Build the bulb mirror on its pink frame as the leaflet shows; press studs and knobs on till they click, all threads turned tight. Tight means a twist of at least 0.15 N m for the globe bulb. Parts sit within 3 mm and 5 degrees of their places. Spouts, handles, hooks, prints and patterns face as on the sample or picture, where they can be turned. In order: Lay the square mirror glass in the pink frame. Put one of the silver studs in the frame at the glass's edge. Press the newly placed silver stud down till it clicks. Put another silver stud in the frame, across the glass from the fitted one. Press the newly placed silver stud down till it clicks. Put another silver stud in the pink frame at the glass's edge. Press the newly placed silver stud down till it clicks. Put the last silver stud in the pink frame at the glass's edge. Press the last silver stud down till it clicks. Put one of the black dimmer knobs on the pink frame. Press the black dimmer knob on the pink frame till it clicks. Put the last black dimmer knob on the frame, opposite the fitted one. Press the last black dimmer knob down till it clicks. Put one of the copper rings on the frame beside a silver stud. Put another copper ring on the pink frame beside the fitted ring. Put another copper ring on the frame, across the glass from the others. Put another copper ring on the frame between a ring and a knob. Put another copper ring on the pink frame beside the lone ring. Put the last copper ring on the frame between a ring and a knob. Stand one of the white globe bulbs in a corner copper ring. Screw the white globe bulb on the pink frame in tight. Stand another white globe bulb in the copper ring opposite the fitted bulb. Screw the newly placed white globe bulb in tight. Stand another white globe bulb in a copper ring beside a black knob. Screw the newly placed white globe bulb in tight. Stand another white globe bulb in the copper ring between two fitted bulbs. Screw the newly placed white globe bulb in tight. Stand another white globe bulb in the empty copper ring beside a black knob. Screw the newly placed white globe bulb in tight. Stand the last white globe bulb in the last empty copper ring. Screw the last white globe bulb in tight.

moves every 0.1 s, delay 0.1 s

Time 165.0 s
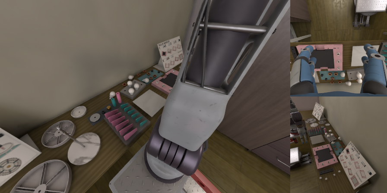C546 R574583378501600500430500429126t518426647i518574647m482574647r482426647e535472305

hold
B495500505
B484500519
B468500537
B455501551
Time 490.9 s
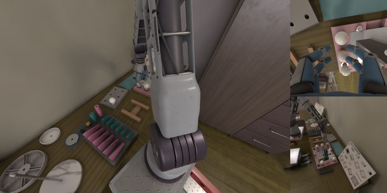C545 R488611400501600500553499585038t518473647i518527646m482527647r482472647e505482332

R456500469500462500500
R456501469499463500500
R456502469499463501500
R456503468499463501500
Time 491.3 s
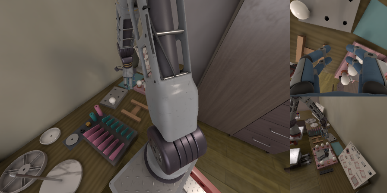C545 R469612386501600501498499600038t518473647i518527646m482527647r482472647e496480325

R456505468500463500500
R457507469500463500500
R461508471499466501500
R466509476499471501500
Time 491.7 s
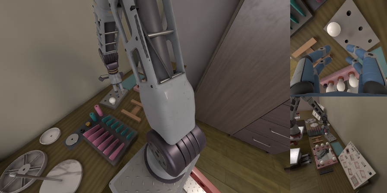C545 R450614373501600501445500584038t518473647i518527646m482527647r482472647e487481320

R478512485500481500500
R490514493500491500500
R498510498
hold
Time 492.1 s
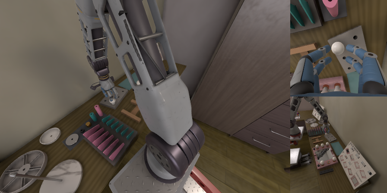C545 R442619367501600501426500568038t518473647i518527646m482527647r482472647e482483321

hold
hold
hold
R501507499
R501514498
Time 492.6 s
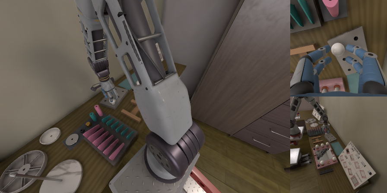C545 R442620367500600501427500568038t518473647i518527646m482527647r482472647e481484321

R501517499
R500515500
R500509500
hold
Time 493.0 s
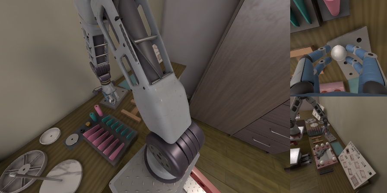C545 R442626366501600500427500568038t518473647i518527646m482527647r482472647e479486324

R500500500
hold
Rt500502500i500499500m500498500r500502500
Rt500505500i500496500m500495500r500505500
Rm500495500r500505500
R500500500499500500500t500504500i500496500m500495500r500505500
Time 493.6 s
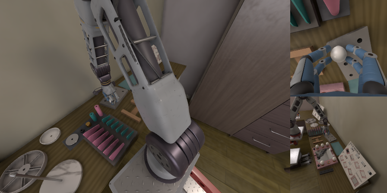C545 R442627366500600501427500568034t518476647i518525646m482525647r482475647e479486324

Rt500503499i500496499m500495499r500505499
Rt500510497i500486496m500485495r500515495
Rt500517494i500477492m500477491r500523491
Ri500479492m500478491
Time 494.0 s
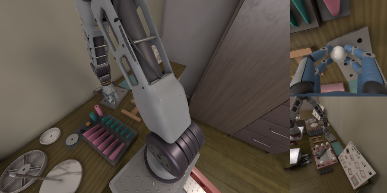C545 R442627366500600500427501568025t518480646i518521646m482520646r482480646e479487325

Rt500512496i500483494m500482493r500517494
R501499500t500508497i500489496m500488496r500511496
R501491500t500506498i500492497m500491497r500508497
R502482502500499500500t500504498i500494498m500493498r500506498
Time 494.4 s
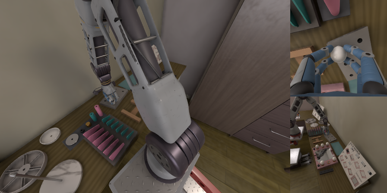C545 R443625366501600500427501568024t519480646i518520645m482519646r482480646e480486324

R509477514500494501500t500504499i500494499m500494499r500506499
R518476529500488500500m500493498r500507498
R527480543500482500500t499507498i500491497m500490497r500510497
R532485551500479500500i500491497r500509497
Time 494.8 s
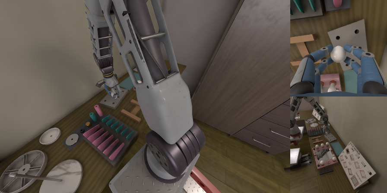C545 R450615378500600500416500555025t519480646i518521646m482520646r482480646e487483325

R536490554500477500500t499506498i500492497m500492497r500508497
R537493554501476500500t500505498i500494498m500493498r500506498
R539496554501476500500t500504498i500495498m500494498
R539498553501475499500t500504499r500505499
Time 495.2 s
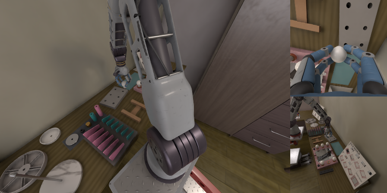C545 R466612401500600500403500523025t519480646i518521646m482520646r482480646e495487336

R541500552501474499500t500506499i500493498m500492498r500507498
R543500550501474500500t500508498i500489497m500488496r500511497
R545500548500473500500t500509497r500512496
R546500546500472499500t500507498i500490498m500490497r500510497
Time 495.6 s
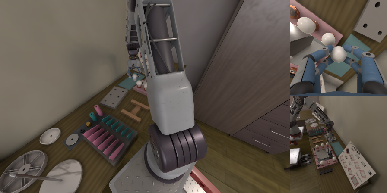C545 R485612423500600499401500483024t519480646i518520646m482519646r482480646e503495348

R549501544501472499500t499505498i500493498m500493498r500507498
R551501541501471500500t499504499i500495499m500494499r500505499
R553501538501470500500t499503499i500496499m500496499r500503499
R555501536501469500500t500502499i501497499m501496499
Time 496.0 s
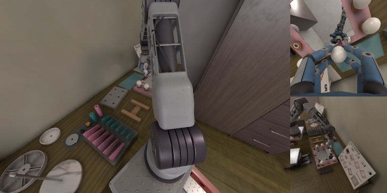C545 R510613443501600500421500438025t518480646i518521646m482520646r482480646e514504358

R557501533501468500500i501498499m501497499r501502499
R558503530500469499500t500502499
R554503525500471499500t500504499i501495499m501495499r501505499
R547504521501474500500t500506498i501492497m501491497r501508497
